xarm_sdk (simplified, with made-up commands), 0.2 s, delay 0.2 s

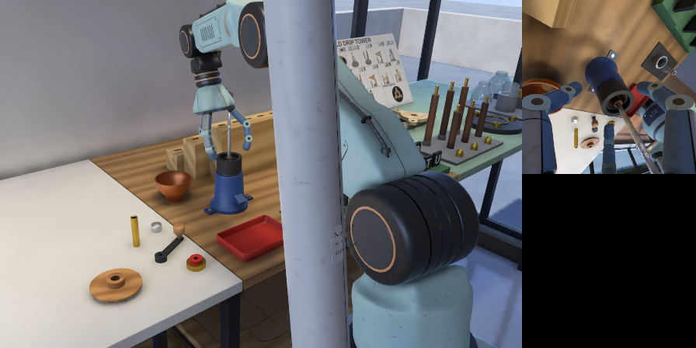R 538 -130 137, -33 -1 -94, -94 -2 33, 89, tips 0 -52 147, 46 27 147, -45 26 147. Base. Camera -306 468 552, 69 -59 -42, -64 -77 3
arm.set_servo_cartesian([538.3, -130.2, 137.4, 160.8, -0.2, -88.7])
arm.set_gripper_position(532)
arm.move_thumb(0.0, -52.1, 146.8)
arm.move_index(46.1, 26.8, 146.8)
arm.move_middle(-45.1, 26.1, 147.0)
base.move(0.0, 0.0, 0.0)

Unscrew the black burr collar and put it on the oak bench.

arm.set_servo_cartesian([538.1, -130.6, 115.0, 160.9, -0.3, -88.6])
arm.set_gripper_position(461)
arm.move_thumb(0.0, -47.1, 146.8)
arm.move_index(40.2, 22.8, 145.9)
arm.move_middle(-39.3, 22.1, 146.0)
